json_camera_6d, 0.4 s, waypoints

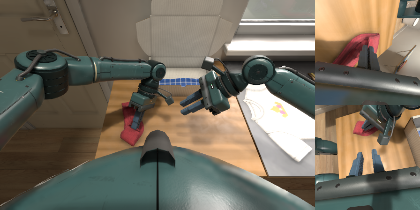R 85 7 477, -70 43 57, 1 -79 61, 22. L -80 74 564, -34 91 24, -37 10 -92, 3. Base. Head 0 53. Camera 529, 0 -60 -80
{"right": {"position": [0.085, 0.007, 0.477], "rotation": [-0.711, -0.431, -0.555, 0.005, -0.793, 0.609], "gripper": 0.022}, "left": {"position": [-0.080, 0.074, 0.564], "rotation": [0.865, 0.399, -0.305, -0.372, 0.102, -0.922], "gripper": 0.003}, "base": [0.000, 0.000, 0.000], "head": [0.000, 0.923]}

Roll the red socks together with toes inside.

{"right": {"position": [0.085, 0.007, 0.477], "rotation": [-0.711, -0.432, -0.555, 0.006, -0.793, 0.609], "gripper": 0.022}, "left": {"position": [-0.079, 0.071, 0.563], "rotation": [0.865, 0.401, -0.303, -0.373, 0.109, -0.921], "gripper": 0.024}, "base": [0.000, 0.001, 0.000], "head": [0.000, 0.923]}
